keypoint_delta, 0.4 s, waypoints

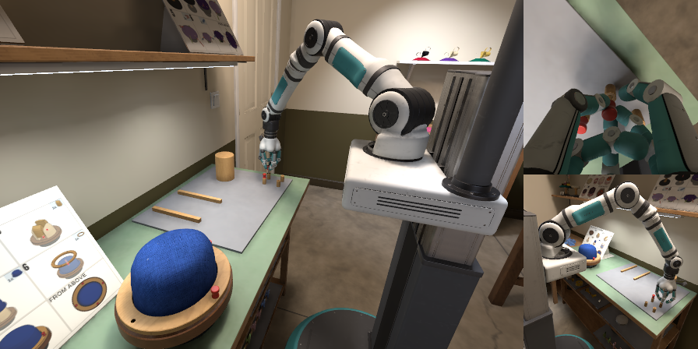R 45 476 1174, 0 100 0, 87 0 -49, 8, tips 0 -15 147, 28 -9 146, 7 8 146, -6 8 146, 20 7 93. Base. Camera 1349, 1 40 92, 100 -2 0

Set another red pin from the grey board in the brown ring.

R476449457510501489499500500t500511493i500500500m494493495r506493495l500501500 B500500500
